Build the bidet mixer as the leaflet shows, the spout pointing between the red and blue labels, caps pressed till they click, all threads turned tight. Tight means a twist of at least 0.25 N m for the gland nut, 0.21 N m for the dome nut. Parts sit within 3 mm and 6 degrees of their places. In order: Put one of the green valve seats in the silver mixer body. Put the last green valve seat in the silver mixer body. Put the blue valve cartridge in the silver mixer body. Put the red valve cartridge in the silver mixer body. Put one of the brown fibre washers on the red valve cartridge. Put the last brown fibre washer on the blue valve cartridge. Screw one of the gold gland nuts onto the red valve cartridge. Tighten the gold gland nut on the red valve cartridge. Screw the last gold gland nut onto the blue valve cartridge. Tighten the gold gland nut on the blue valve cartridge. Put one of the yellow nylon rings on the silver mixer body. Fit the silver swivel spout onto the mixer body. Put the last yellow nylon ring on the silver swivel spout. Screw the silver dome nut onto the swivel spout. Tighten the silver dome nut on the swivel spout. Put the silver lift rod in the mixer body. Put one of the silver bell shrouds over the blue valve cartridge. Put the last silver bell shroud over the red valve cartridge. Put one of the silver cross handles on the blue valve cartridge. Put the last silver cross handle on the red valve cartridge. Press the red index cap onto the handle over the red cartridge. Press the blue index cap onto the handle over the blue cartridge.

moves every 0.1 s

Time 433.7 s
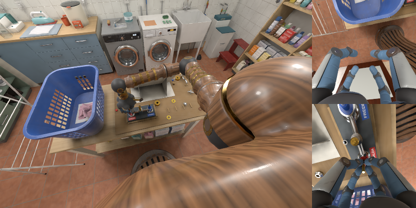C558 R450679350500600500427500432013t500484679i517499679m501517679r481501679e550600378 L355583256500600500568500574060t500540678i540500678m500460679r460500678e353536154 E472558

R501499499t500487500i513501500m499513500r489500500e498497501
R501497499t500489501i512500501m499512501r490500501
R501494499
R502485499
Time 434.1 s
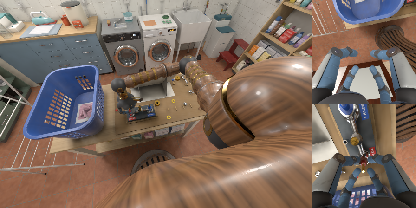C558 R450679349500600500427500432039t500470679i529500678m500529679r471500679e550598378 L355583256500600500568500574060t500540678i540500678m500460679r460500678e353536154 E472558

R503475500
R507467500500501500500
R515464501500503500500e513481506
R534474503500506500500
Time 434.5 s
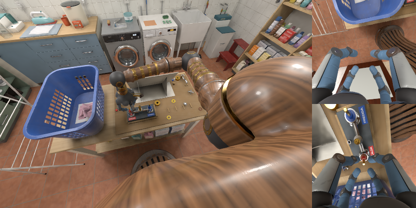C558 R452667350500600500426500433040t500470679i530500679m500530679r470500679e553592380 L355583256500600500568500574060t500540678i540500678m500460679r460500678e353536154 E472558

R552488505500510500500
R561499506499512500500
R562504506499513500500e562501486
R561507506499514499500
